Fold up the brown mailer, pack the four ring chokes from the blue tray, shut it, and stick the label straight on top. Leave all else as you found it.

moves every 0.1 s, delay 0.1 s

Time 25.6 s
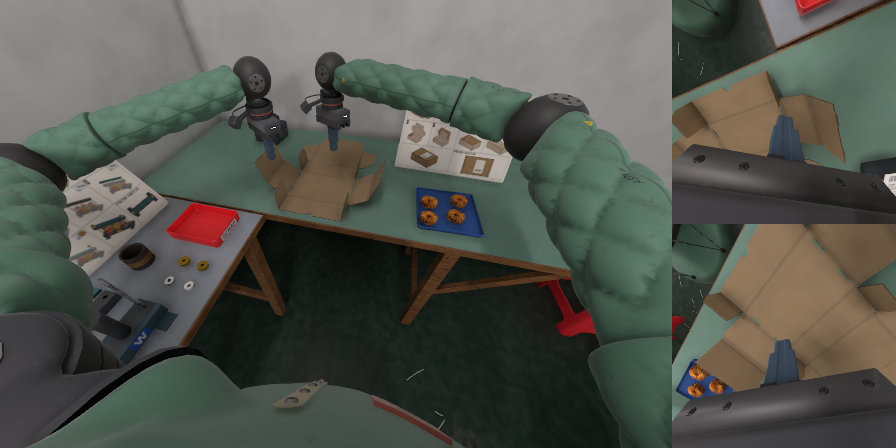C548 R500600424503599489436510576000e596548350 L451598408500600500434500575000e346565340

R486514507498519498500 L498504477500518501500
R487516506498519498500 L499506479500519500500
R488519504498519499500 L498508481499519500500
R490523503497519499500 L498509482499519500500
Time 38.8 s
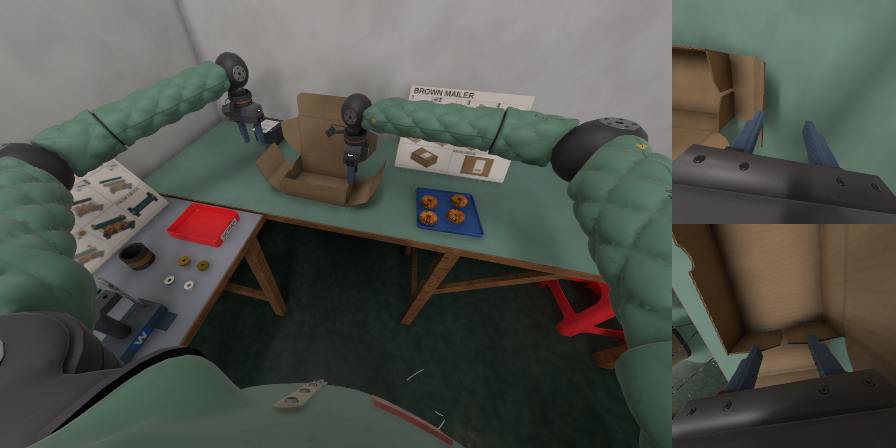C548 R516619412500600500525500597063e621554342 L429603440503600499407504537055e349566342

L501544502499497497500
L511540497499500496500e506515503
L521525492499500496500
L531503489499500497500
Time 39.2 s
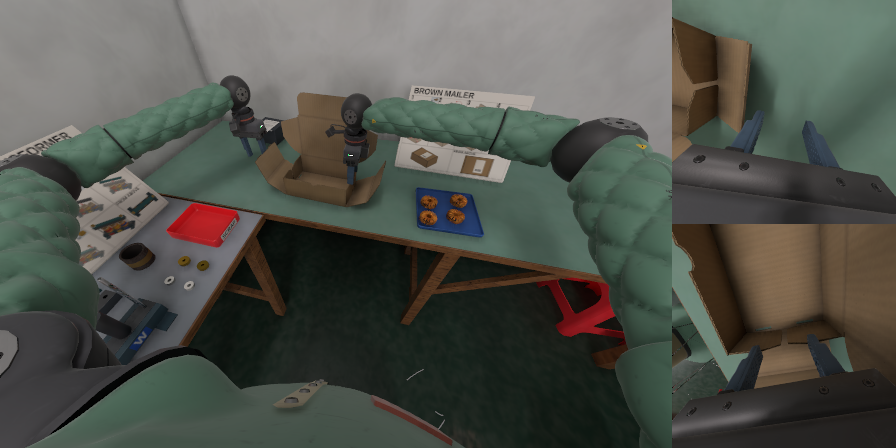C548 R516619412500600500525500597063e621554342 L428617442507600498405507529055e349572341

L536489488499500497500
L538487488499500496500
L536489488499500495500
L538490488499501495500
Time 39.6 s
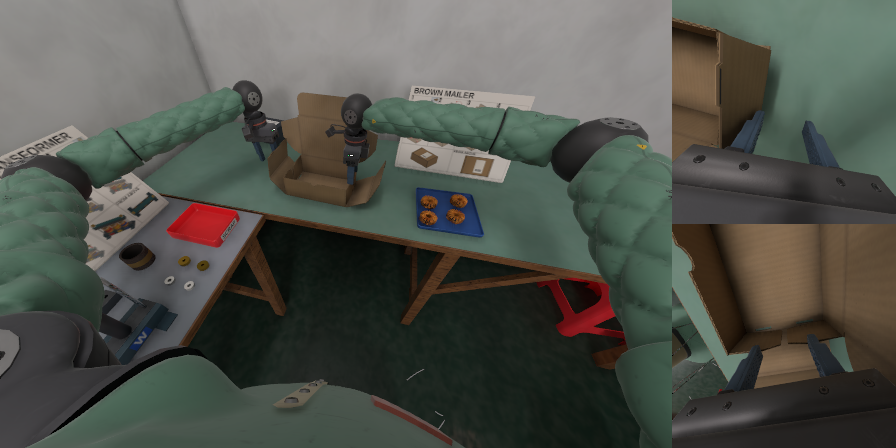C548 R516619412500600500525500597063e621554342 L442618438513599496405514529054e352573344

L538493487499501496500
L539496487499500497500e517504514
L535502488499500498500e517506513
L529509490
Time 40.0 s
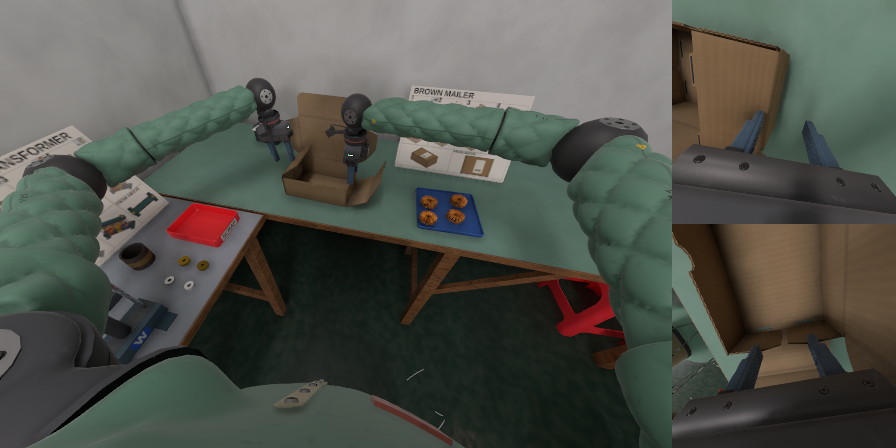C548 R516619412500600500525500597063e621554342 L457616433519598494406520529054e356575348

L520516493503500502500
L511517496508499506500
L506516497511499508496
L502513498512499506500
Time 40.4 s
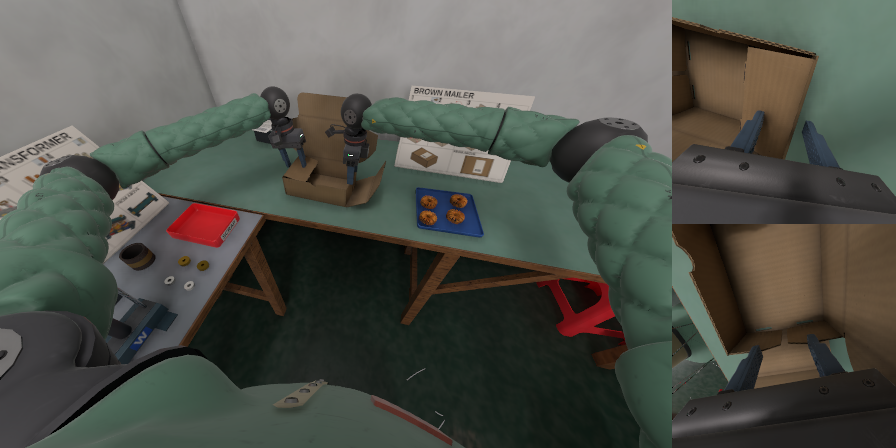C548 R516619412500600500525500597063e621554342 L465620430518598497406518529054e360577350

L500510499511499503500
L499509499511499502500
L499510499513500502500
L498512500516500501500
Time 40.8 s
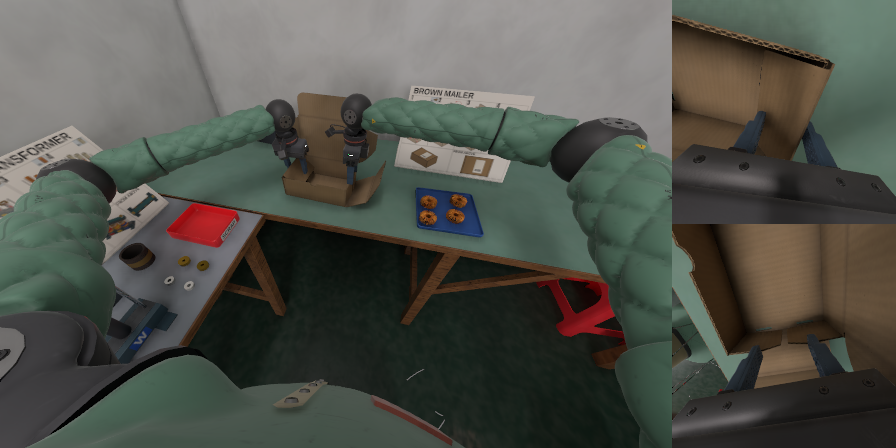C548 R516619412500600500525500597063e621554342 L466626430510598515405505530051e358579348

L498513500518500498491
L497511500518500496500
L495505500514500497493e489504488
L494501501
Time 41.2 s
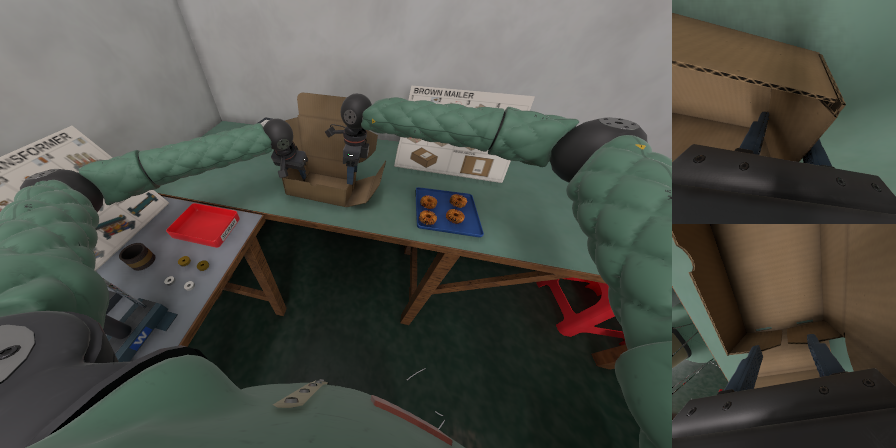C548 R516619412500600500525500597063e621554342 L465631430511593535405500530042e351581342

L494499501502500500486
L494498502500500500500
L494497502
hold
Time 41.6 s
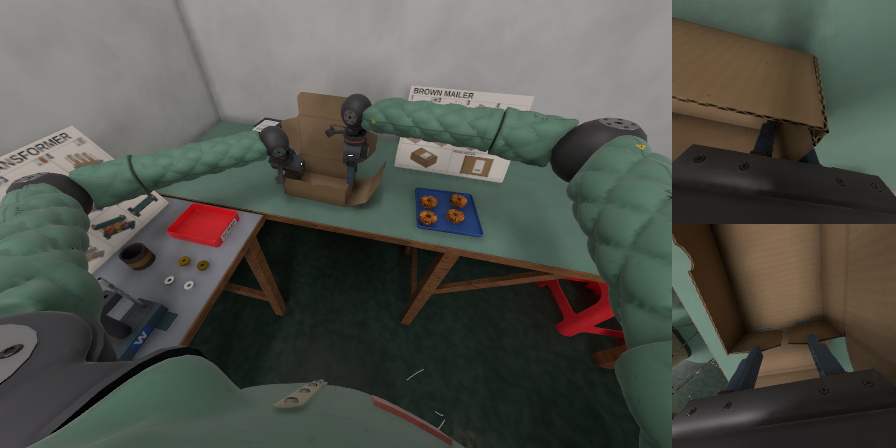C548 R516619412500600500525500597063e621554342 L463632431514589543405500530022e349581340

hold
L498498500500499500478
hold
L501498498500500500500
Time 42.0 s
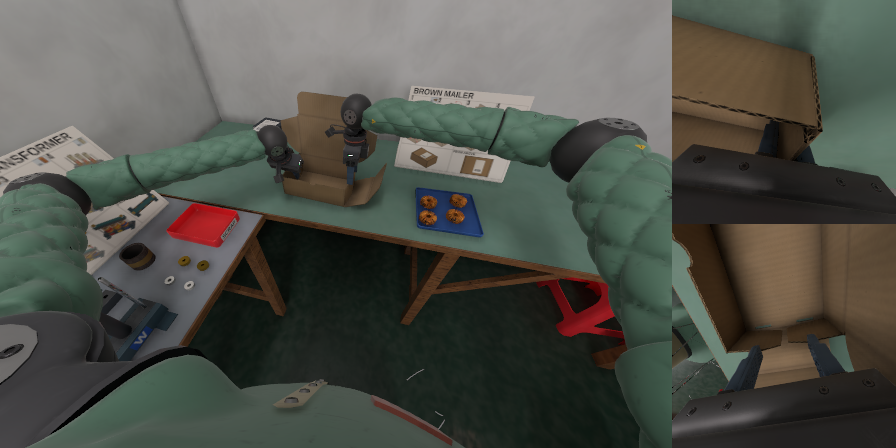C548 R516619412500600500525500597063e621554342 L462632432514589543405500530015e348581339

hold
hold
hold
L499498499501500502500
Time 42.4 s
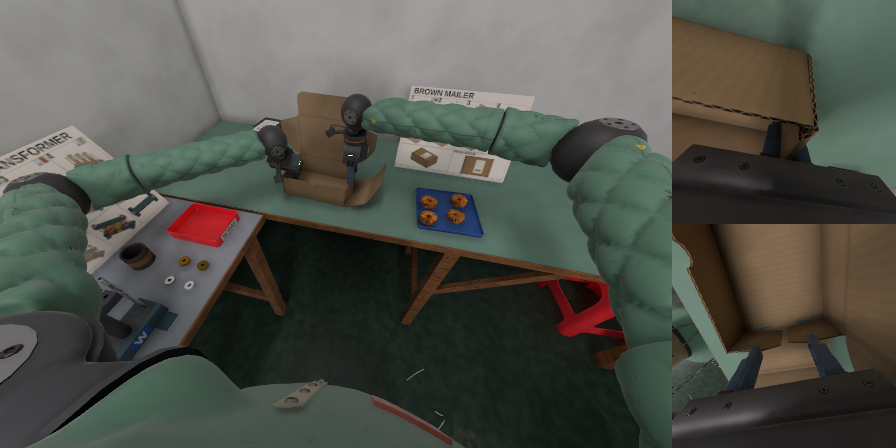C548 R516619412500600499525501597063e621554342 L461632432512589544404499530008e348580339

L496500500501500504510
L494502501502500507508
L493504502503500510514
L494507502
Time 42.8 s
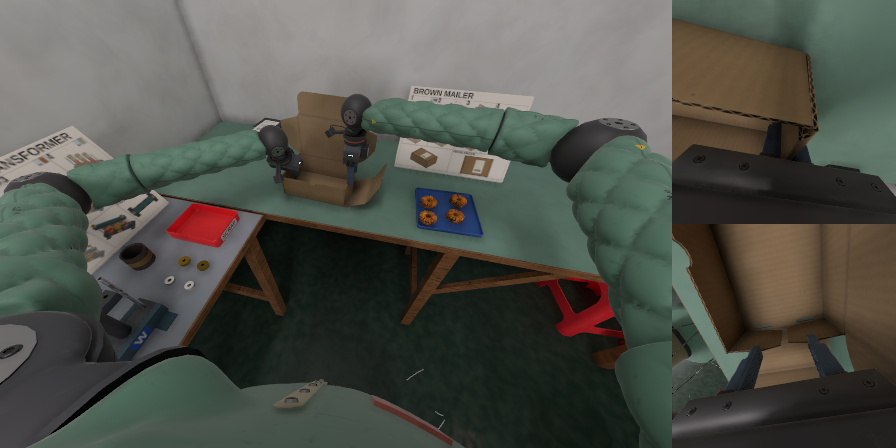C548 R516619413500600500525500597063e621555342 L461632432510589544405496530015e348580340

L497507501
L498511500
L500515499
L501517499501500501500
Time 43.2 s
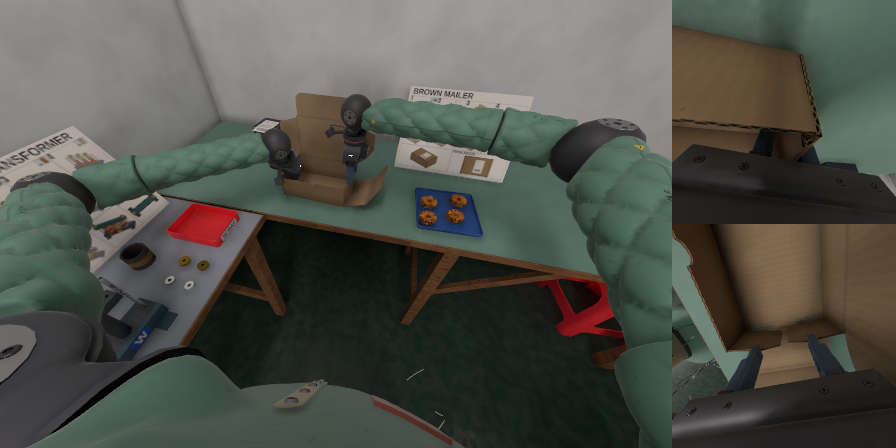C548 R516620413500600500525500597063e620555342 L459634433504589546405489530022e350581341

L501518500
L501517500
R501504499500500500500 L501515500
L501508501
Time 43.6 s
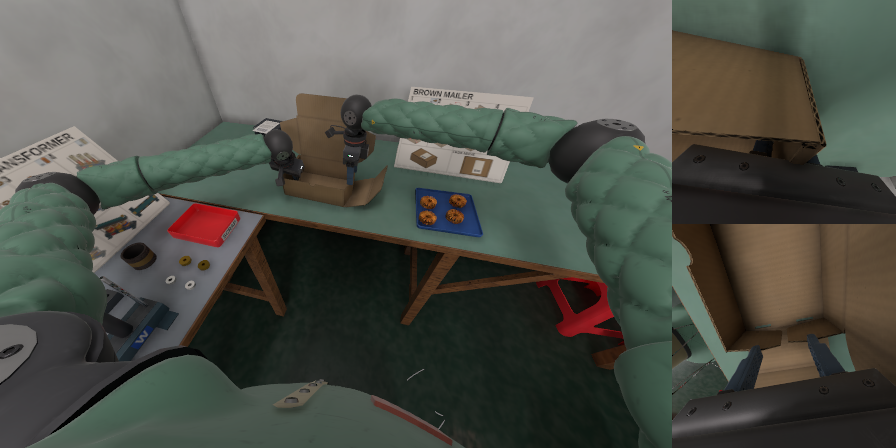C548 R516620413500600500525500597063e620555343 L459636433503590544405488530022e351582343

L501501501
L501500501
L501501501
hold
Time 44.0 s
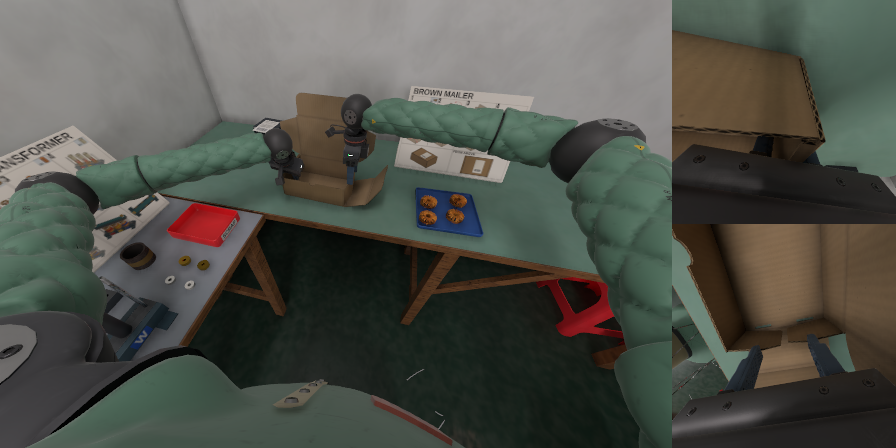C548 R516619413499600500525501597063e621555342 L460635432503590544405488530022e351582342

hold
R500494499500501500500
R499483500
R499471500501497500500
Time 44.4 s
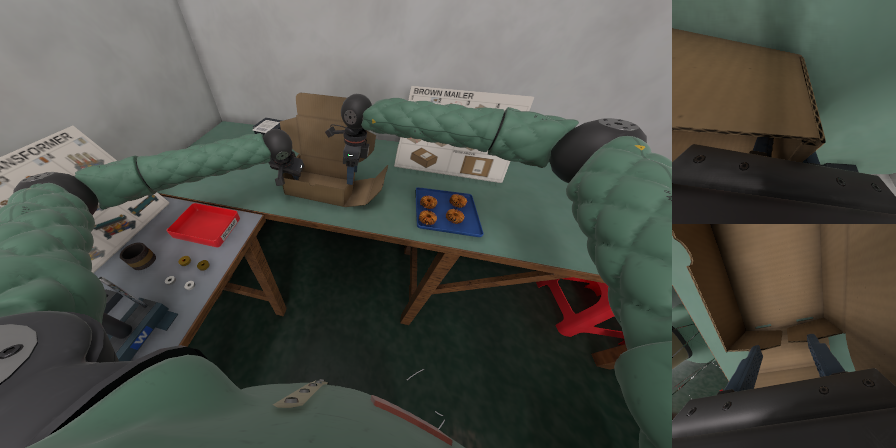C548 R516619413499600499526501597063e621554342 L460635432503589546405488530022e350582341

R501468499501491500491
R503470498501486500500
R506475498500483500500
R510479497500481500500
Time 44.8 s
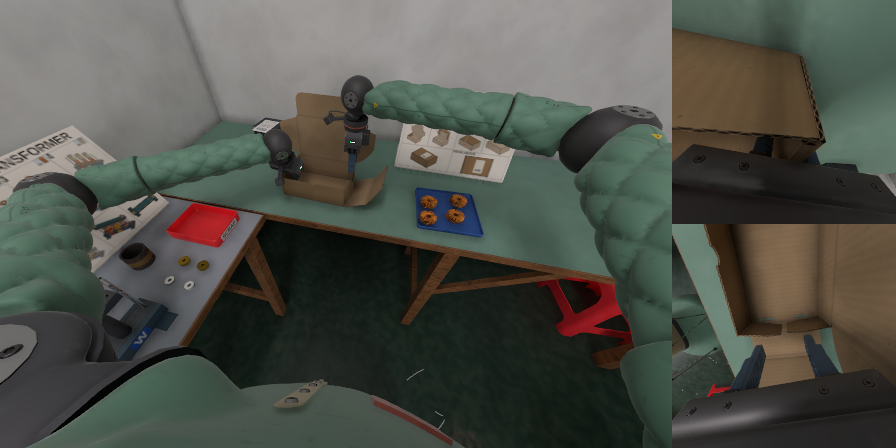C548 R516607413500600500515500599054e621549342 L460634432503589546405488530022e350581341

R514484496500481500500
R516490495501481500500
R516494495501481500500
R517498495500481500500
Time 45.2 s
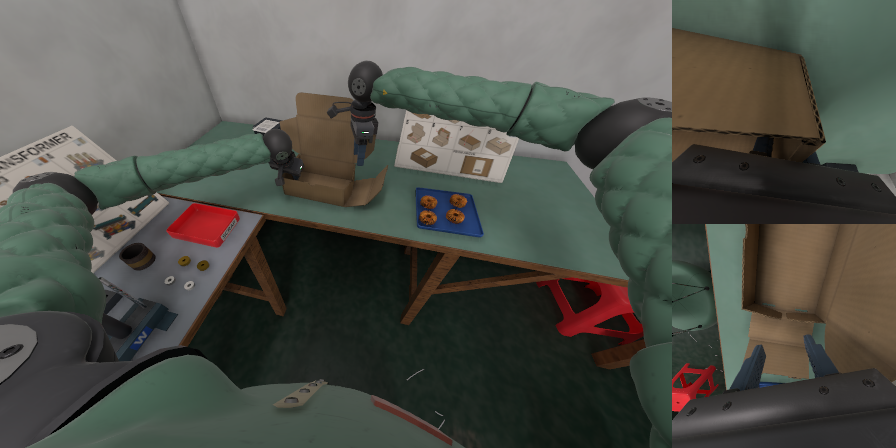C548 R521601411499600501487499599054e626546339 L460634432503589546405488530022e350582341

R518499494500481500500
R520502494500481501500
R522503494500481501500
R523504494500481500500
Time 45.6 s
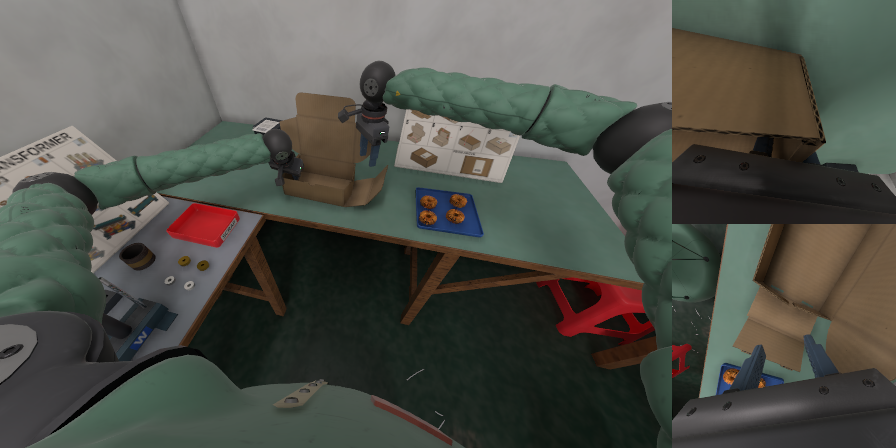C548 R528601410499600501460499592054e632546336 L459635432503589546405488530022e350582341

R522504493501481500500
R523504493501481500500
R523504494500481500500e513504491
R523504494500481500500 Le503501503
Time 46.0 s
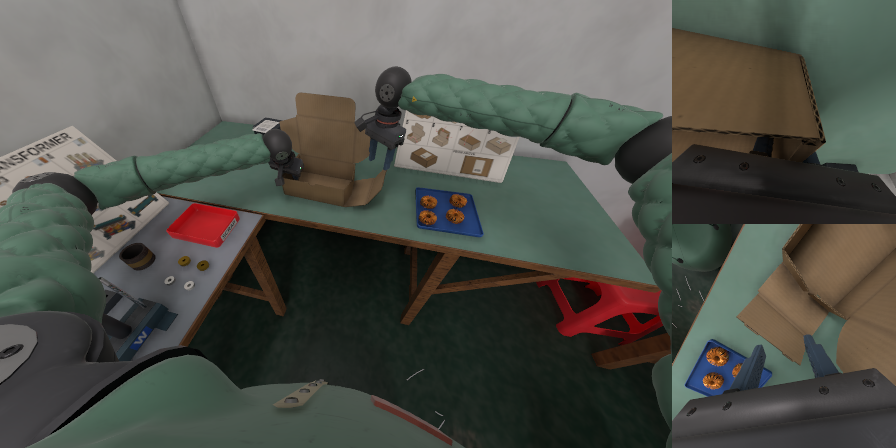C548 R536603407498600501439498579054e640548331 L459635432503589546405488530022e350582341

R523504494500481500500
R523504493500481501500
R522504493500481501500
R521506494501481500500
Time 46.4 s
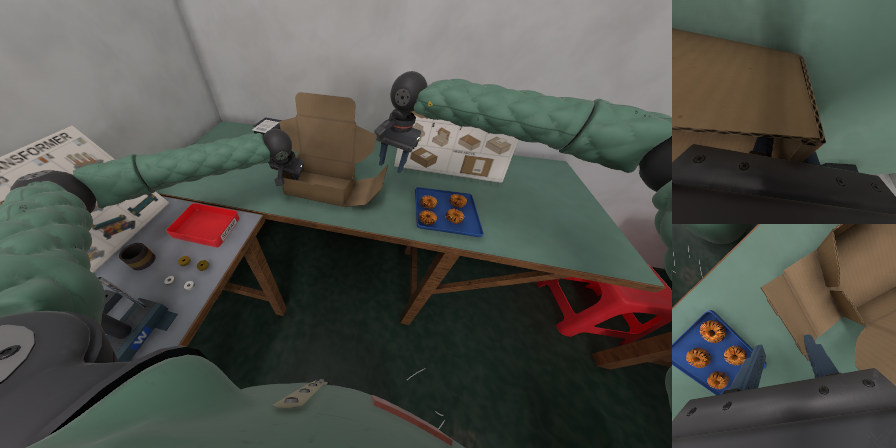C548 R547605405497600501417497556054e647549325 L459634432503589546405488530022e350580341

R519509495501482500500
R516518496501486501500
R511529496501490502500
R502539498501495503500
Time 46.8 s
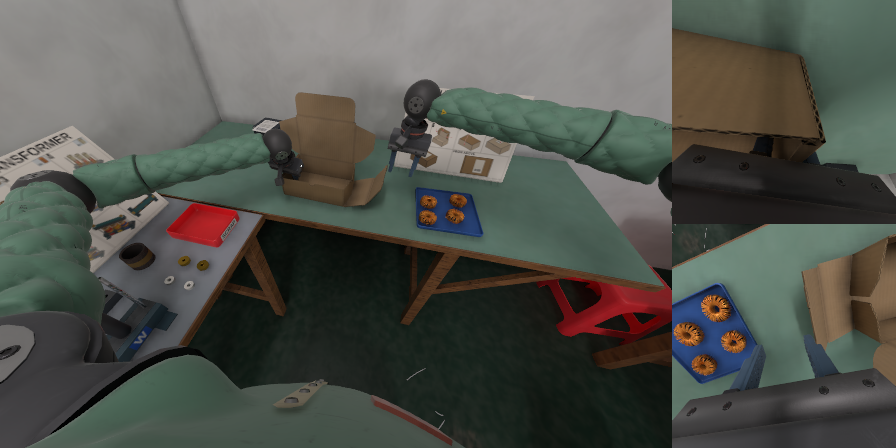C548 R554610403496600501406496533054e652552320 L459634432503589545405488530022e350580341

R492540501501498504500
R478525506501500503500e484518513
R467506509501500503500e475508521
R464487510501500502500e474498522
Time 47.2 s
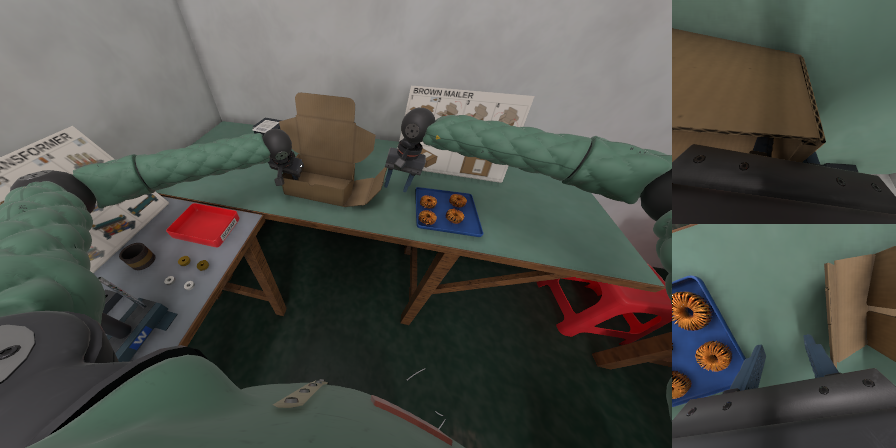C548 R553624404492600502405492529054e651561321 L459634432503589545405488530022e349580341

R466480509501500503500
R468481509502500504500
R468487509502500505500
R465490509501500505500
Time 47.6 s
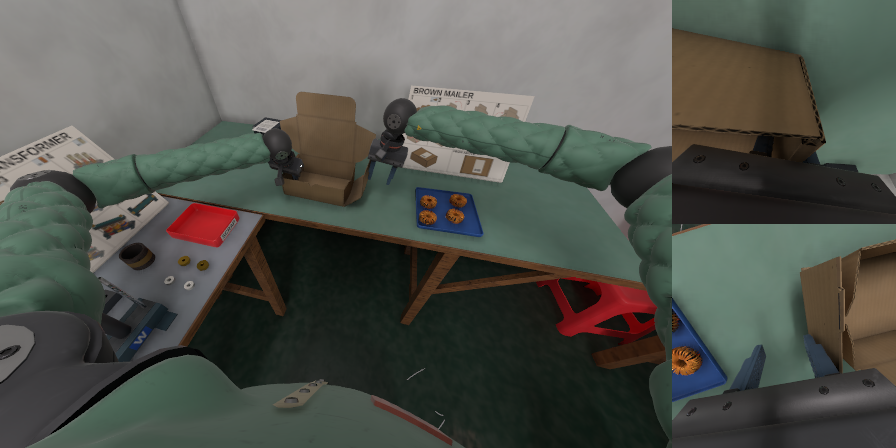C548 R538620408489599503405488528054e643559328 L459634432503589545405488530022e350580341

R463491509501500504500
R462495510501500503500
R463499509501500503500
R469507508
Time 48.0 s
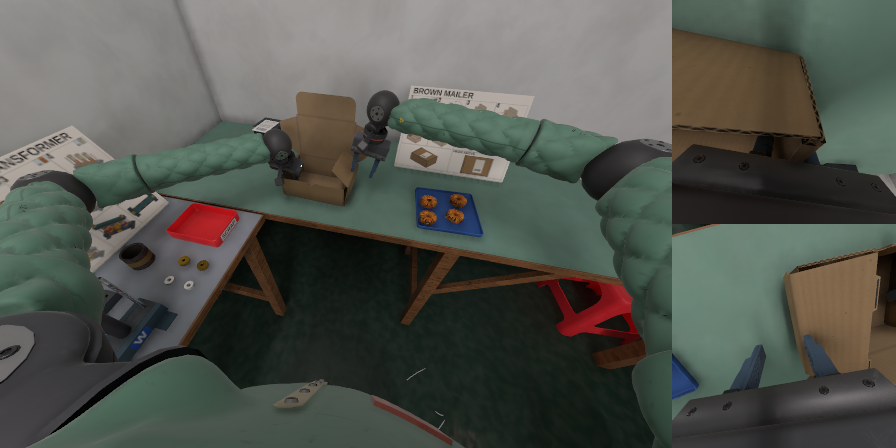C548 R522615413482598505406481528054e633560335 L459634432503589545405488530022e350580341

R477513505501500500500
R485517503502500494500
R493518501504501488496
R498514500506501488500
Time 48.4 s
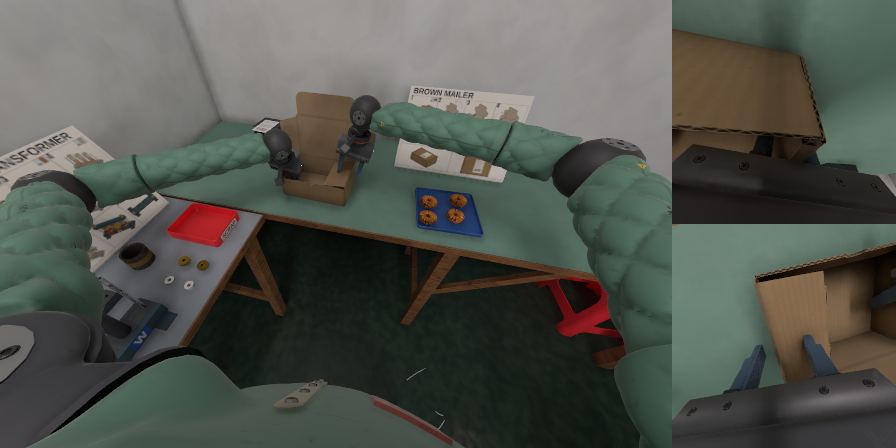C548 R512619416482598506406481529054e624562340 L459634432503589545405488530022e350580341

R500511499508501490500
R502509498508501492500
R502509498509501492500
R502511499511500491500
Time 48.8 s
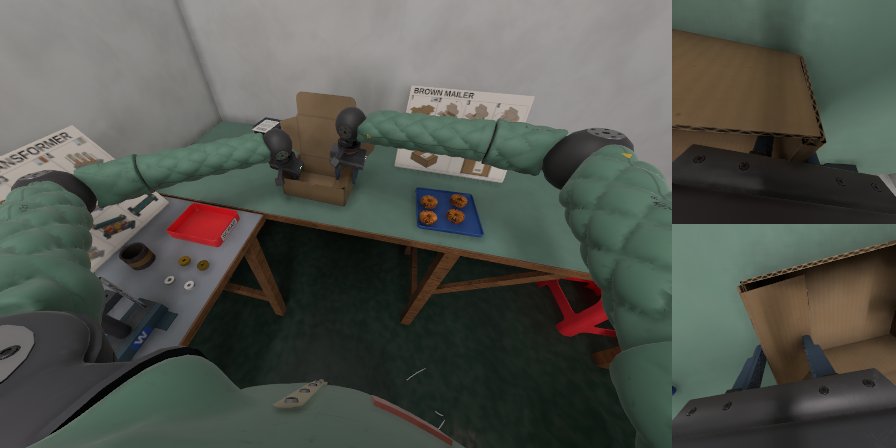C548 R511626416499599517404494529050e620559342 L460634432503589545405488530022e350580341

R502513498515500491492
R504512498516500492500
R506508497515500494485
R507503497509500497500
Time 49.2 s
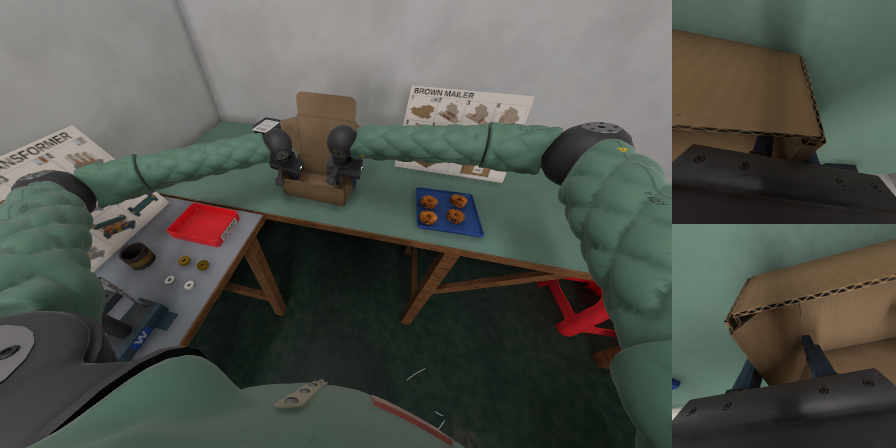C548 R512631416511593536404500529049e618557343 L460634432503589545405488530022e350580341

R507500497504500499486
R508499497
R508498497
R507497498499500500490
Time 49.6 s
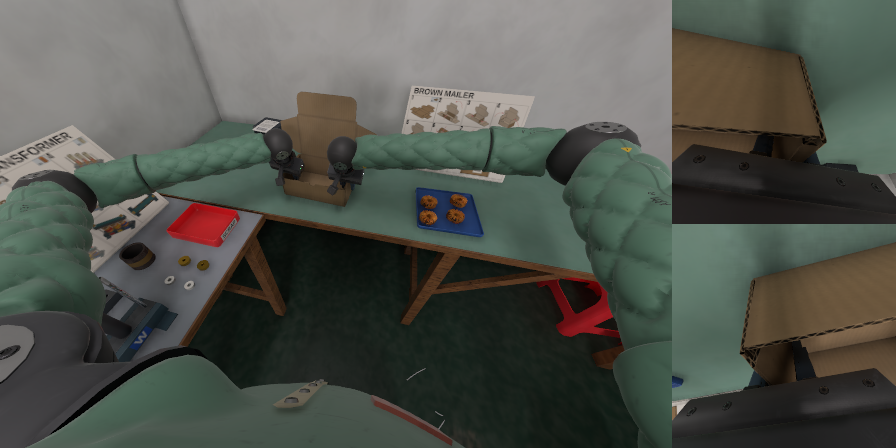C548 R514632415513589544404500528022e620556342 L460634432503589545405488530023e351580342

R505498499499500500478
hold
R501497499500500500500
hold
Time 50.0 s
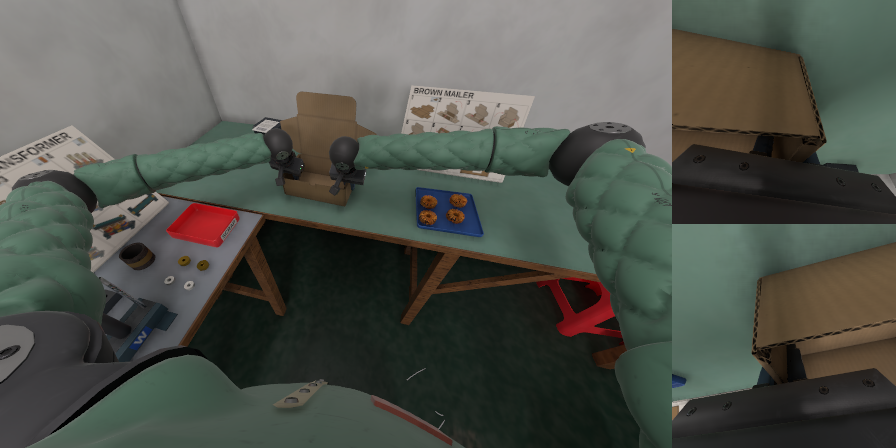C548 R515632415513589543404500529008e621556342 L460634432503589545405488530022e350580342

hold
hold
R503498498499500498500
R506499497499500496510
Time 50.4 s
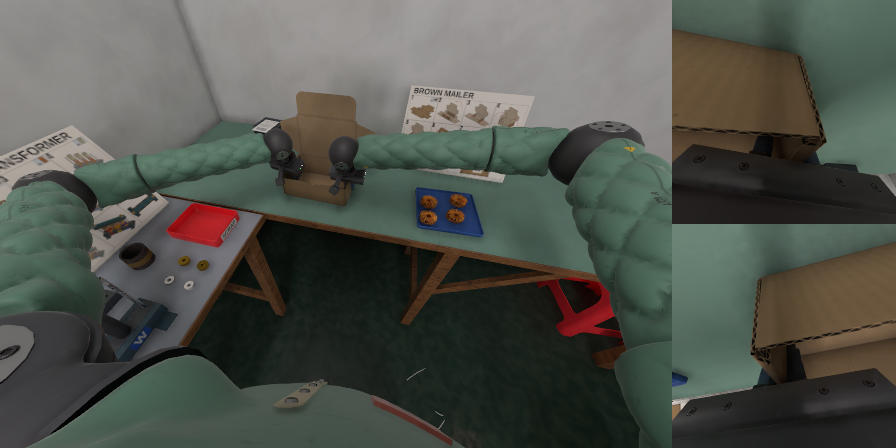C548 R515632415514589543404501529008e621556342 L460634432503589545405488530023e350580341

R507501497498499493508
R508504498497499490512
R505505498
R504508499
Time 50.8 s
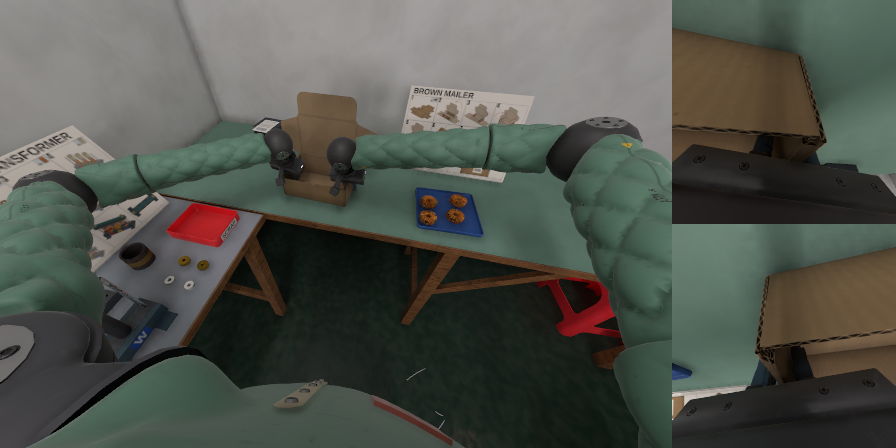C548 R516633414521589541404509528021e618554343 L460634432503589545405488530023e350581342

R503512499
R502515499
R502518499
R502518500
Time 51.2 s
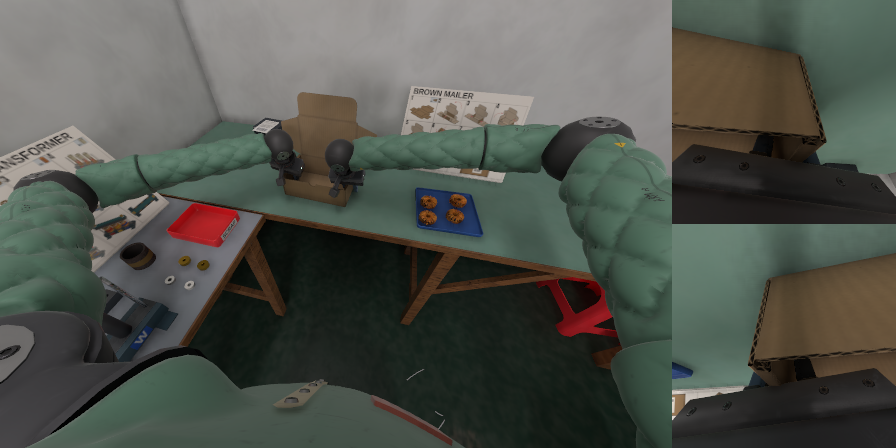C548 R517635415522589540405511528022e617555344 L460635432503589546405488530023e351581342

R502518500
R503516501
R503509501
R503501502
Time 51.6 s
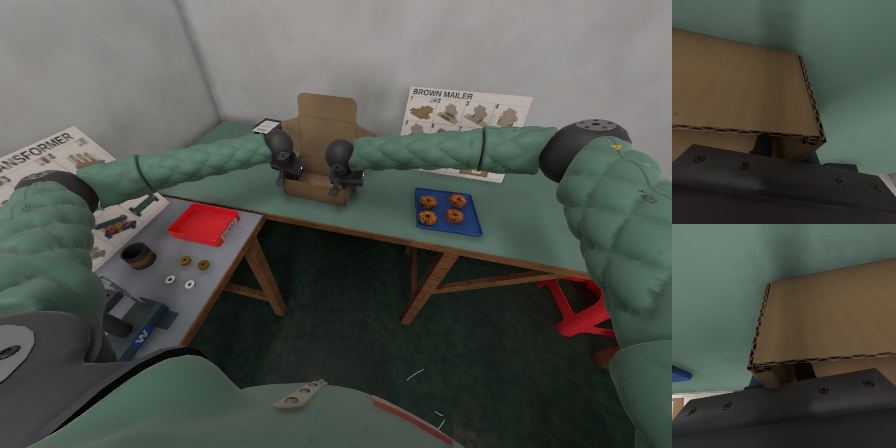C548 R516636415521590537405511528022e617556345 L460635433503589545405488530023e351581343

R503500502
hold
hold
R501497499503502502508 L499497500500501496508
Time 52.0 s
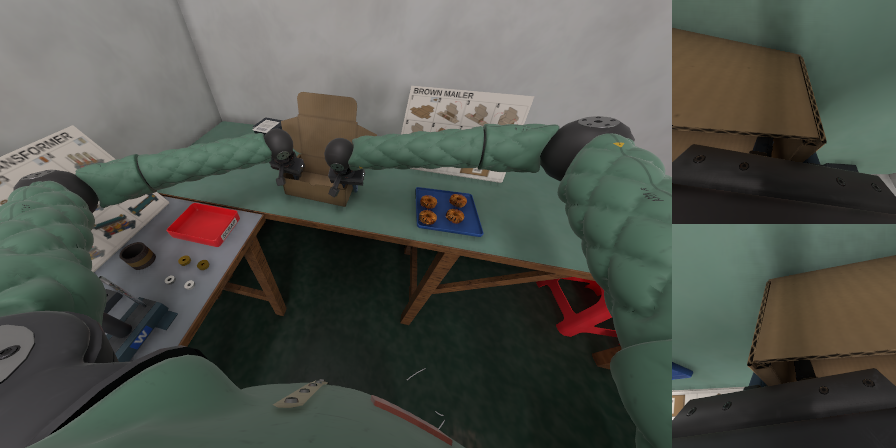C548 R517634415522589539405512528022e617555344 L460634432503589545405488530023e351581342

R501491498503503506500 L500489501498501493500
R500483498500502506500 L501474500494500494500
R500475498495501506500 L503458498489500498500
R498464498489500507500 L502451498486502500500
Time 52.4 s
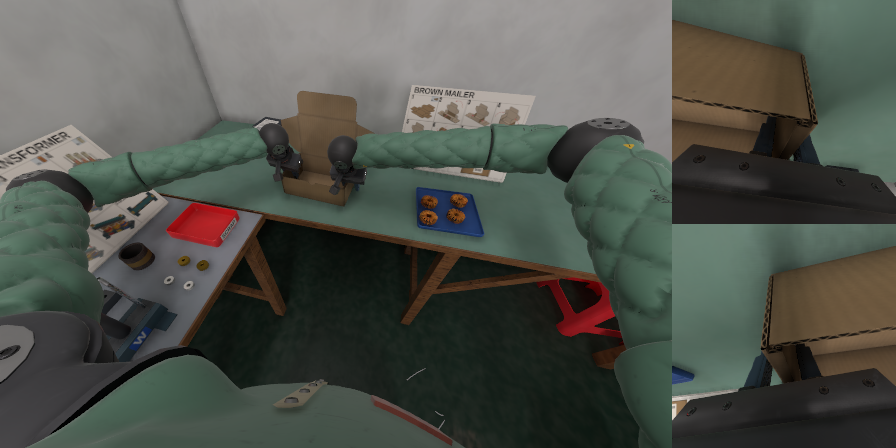C548 R517633414519590540405506531030e620554342 L460632432508590542405494530022e350579341

R500457499485500508540 L499454499487505501500
R508460498487500507540 L493467501492511502500e505485508
R519469494490500505521 L487480502496517502500e499490501
R536480489493500503500 L483484504499519501500
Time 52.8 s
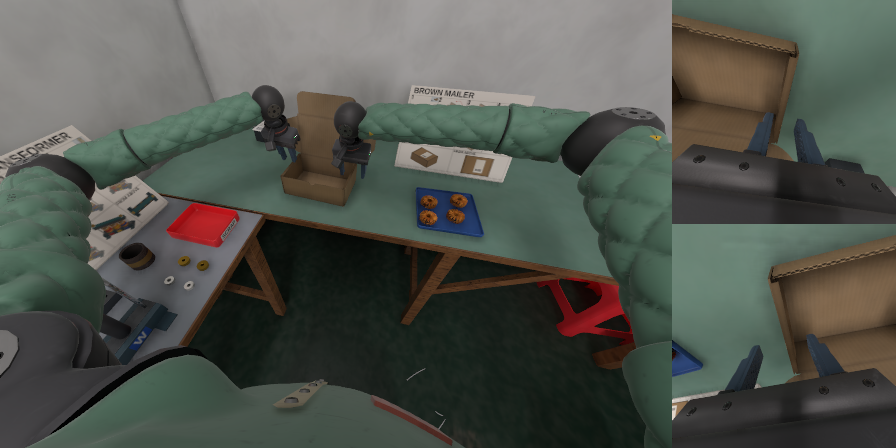C548 R517616413509597523405501530070e623549340 L459613432510597524408500538031e352572345

R549490486496500502500 L483485504500520501500
R555501485 L484485504500520501500
R554507485 L484486504499520501500
R555510486e536507473 L482486504499520502500
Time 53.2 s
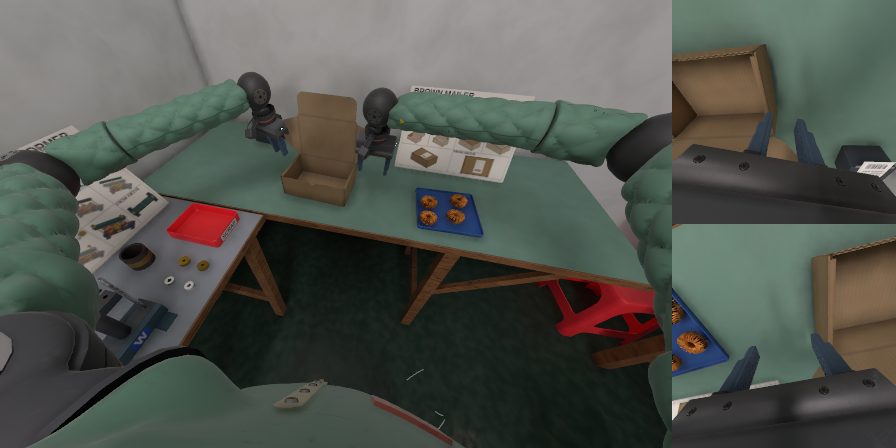C548 R532611409505598517405500530072e639548331 L453608434514597520420499560031e349569342

R554510486e533505473 L482486504500520502500
R555509486 L483485504500520501500
R555510485 L484485505500520501500
R555510485 L486484506499520501500
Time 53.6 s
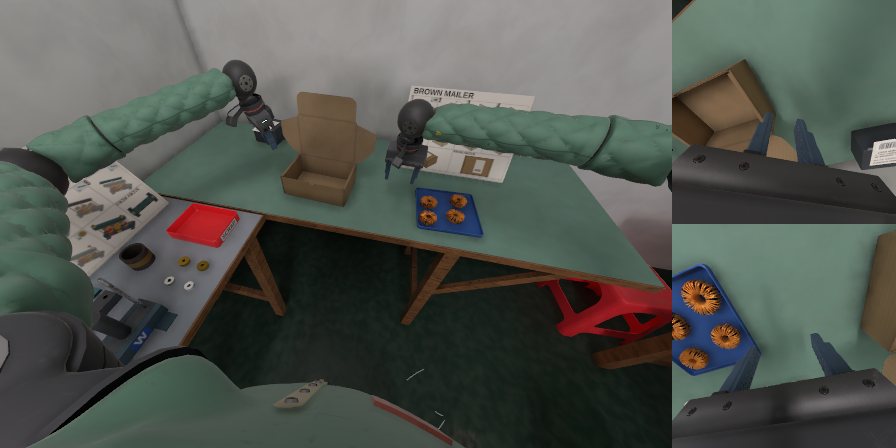C548 R557616403505598517405500530072e655550317 L444602436518597514444498583031e346567340

R553510486 L487483507499520501500
R542508489 L489484508500520501500
R529506492 L490484509500519502470e510494511
R515502495 L491483510500519502500
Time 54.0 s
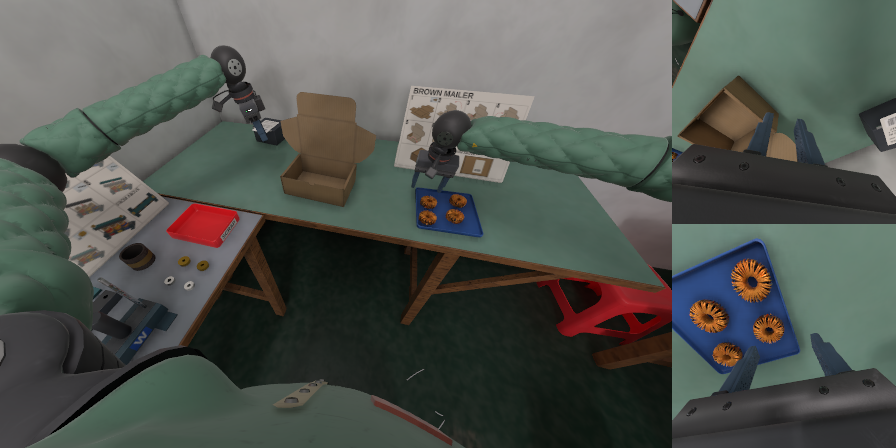C548 R577620398505598517405500530072e668553303 L439596440520598508467499594031e346565341

L492482510499520501500
R501499499 L494482511499520501500
L494481512500520501500
L495481512500520502500
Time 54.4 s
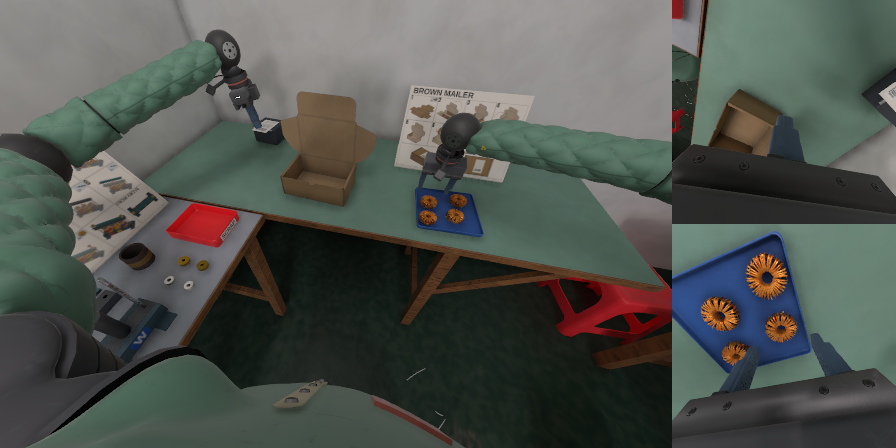C548 R582621397505598516405500530072e670553300 L434589445519598501499499600000e350562345

L496481511500519502500
L497484509500516501500
L497488506500511501500
L498493503500505501500
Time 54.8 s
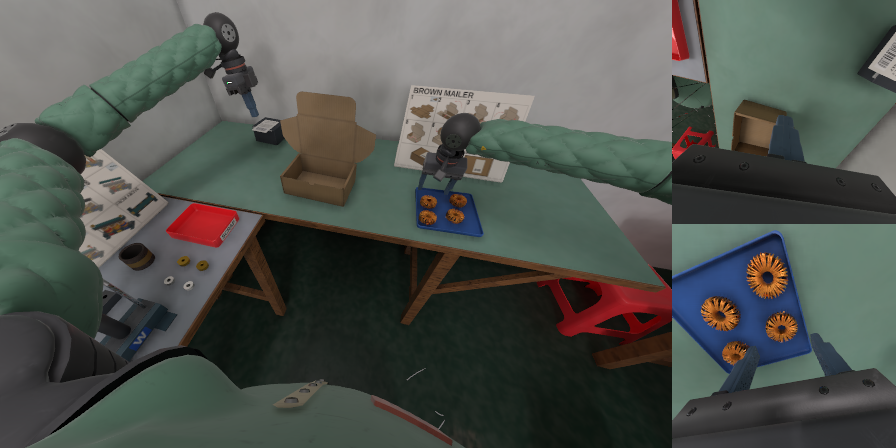C548 R582621397505598516405500530072e670553300 L432583450517598496523500597000e355559350

L500497500500502500500
hold
hold
hold
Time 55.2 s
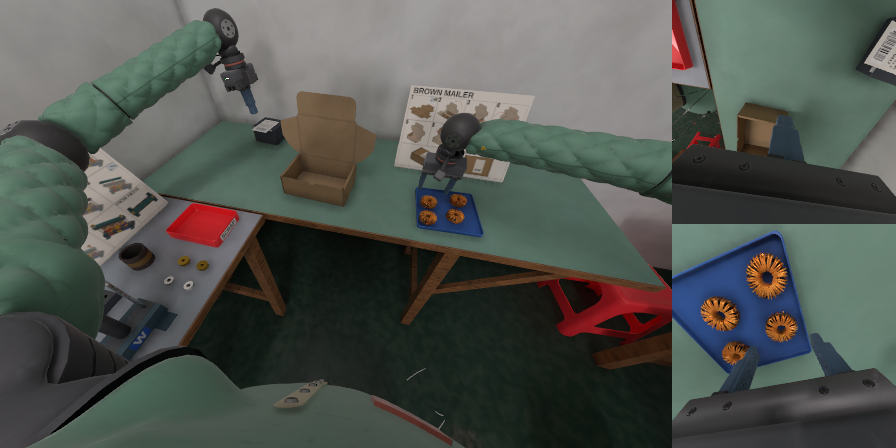C548 R582621397505598516405500530072e670553300 L432581451517598494531500595000e356559351

hold
L501498498
R501499499
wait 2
R502511498500501500500e497506504
R504524497500502500500e497510504
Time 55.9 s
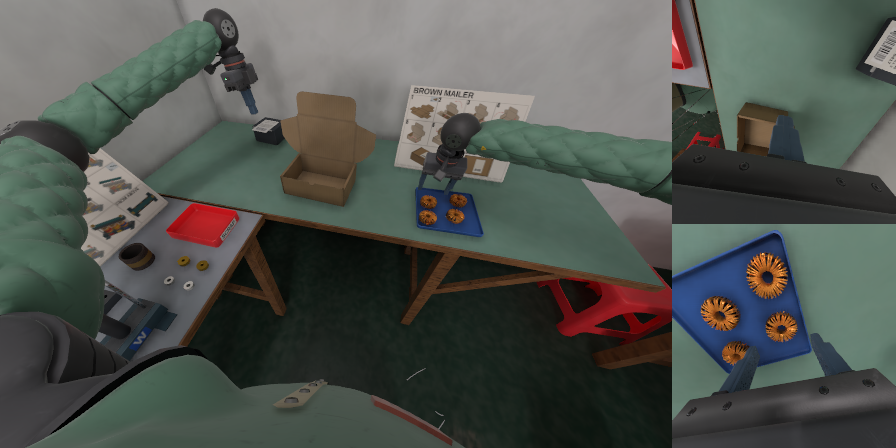C548 R582622397505598517405500530072e670553300 L432581451517598494531500595000e356559351

R503529497 Le506499505
R502526498
R501514499
hold
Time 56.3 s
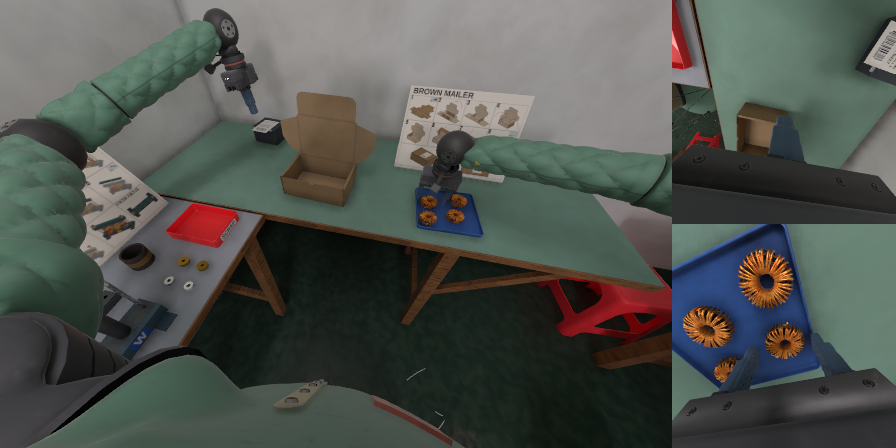C548 R583632396506599516405500532072e670556300 L432581451517598495531500595000e356558350

R500499499
R500498499500501500460
R500499499500500500460
R501499499500500500460
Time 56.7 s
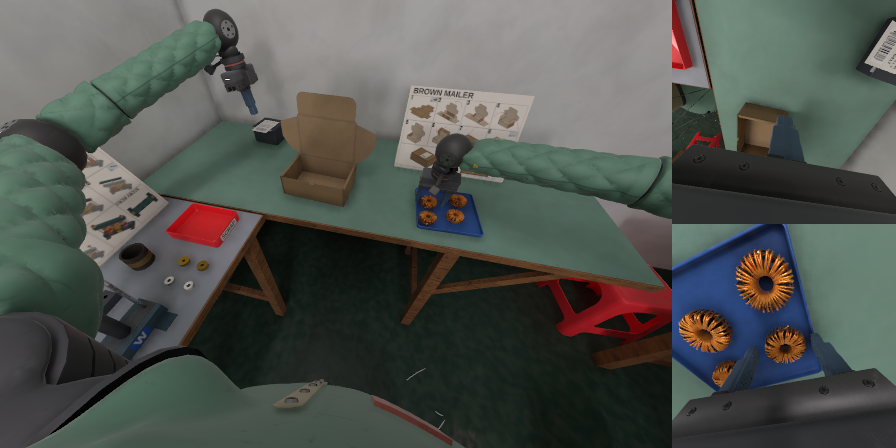C548 R583634396506599516405500532072e670557301 L432581451517598495531500595000e356558350

R501499499500500500460
R501499499500500500490
R501499499500500500490
R501499499500500500490
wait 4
R500487499
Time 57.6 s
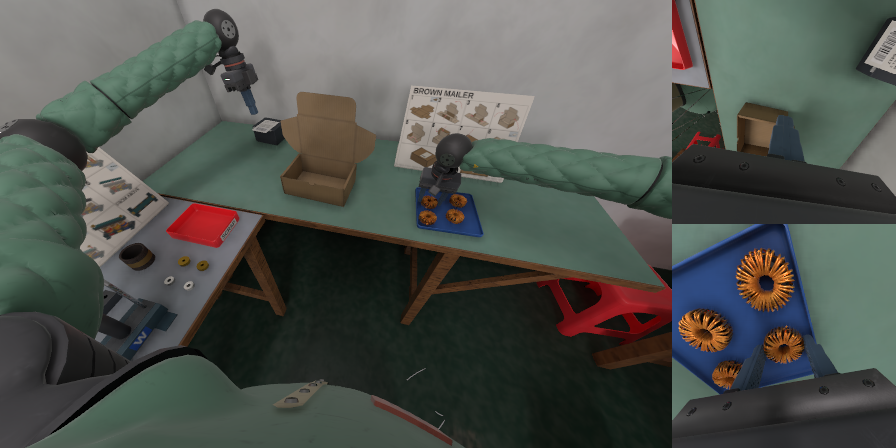C548 R583634396506599516405500532053e670557301 L432581451517598494531500595000e356558350

R498475500
R485466503
R470466507
R456472511
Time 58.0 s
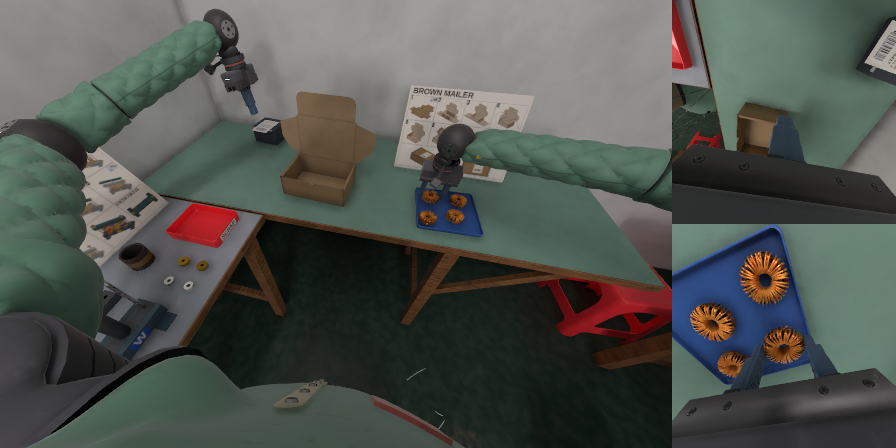C548 R581626397506599516405500532053e669554302 L432581451517598494531500595000e355558350

R448481513
R444486514
R444486514
R445486513
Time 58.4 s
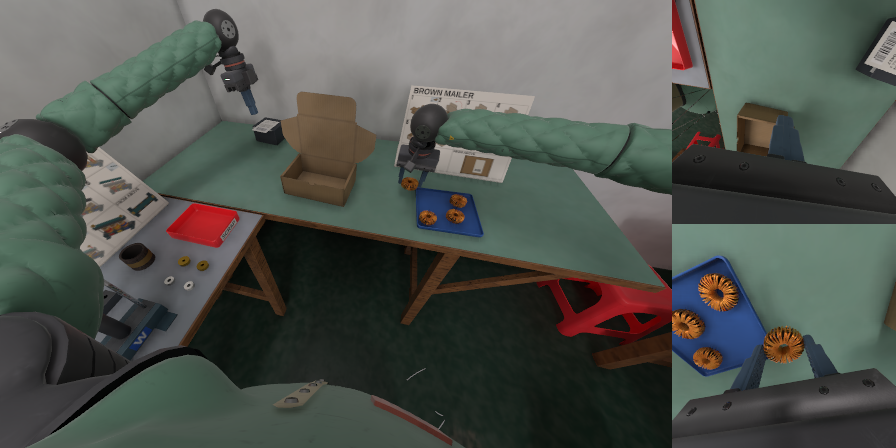C548 R560618403506599516405501532053e656551316 L432581451517598494531500595000e356558350

R445486513e456497536
R445487514e452496536 Le508503507
R445488515
R445491517 L501499498
